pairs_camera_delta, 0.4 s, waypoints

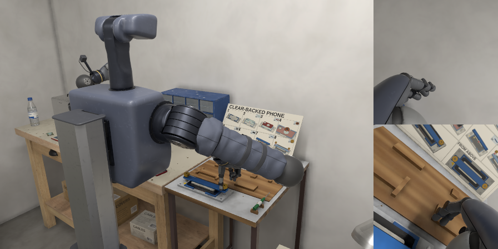R 173 245 1293, 3 95 31, 62 -26 74, 82, tips 14 -4 124, 24 93 126, 7 93 125, -10 40 66, -21 39 59. L -286 -291 1448, 97 -25 7, 18 44 -88, 96, tips 15 12 123, 21 -106 124, 4 -106 125, -13 -107 122, -28 -104 102. Base. Camera 701, -4 -95 -32

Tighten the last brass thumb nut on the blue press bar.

R: position x=+10 y=-7 z=+20 rotation rx=+0.2 ry=+0.1 rz=-0.1 grip=-7 thumb thumb_x=+1 thumb_y=+7 thumb_z=+1 index index_x=+0 index_y=+0 index_z=+0 middle middle_x=+0 middle_y=+0 middle_z=+0 ring ring_x=+0 ring_y=+0 ring_z=+0 little little_x=+0 little_y=+0 little_z=-1 | L: position x=+0 y=+0 z=+2 | base forward=+0 left=+0 turn_left=+0.0
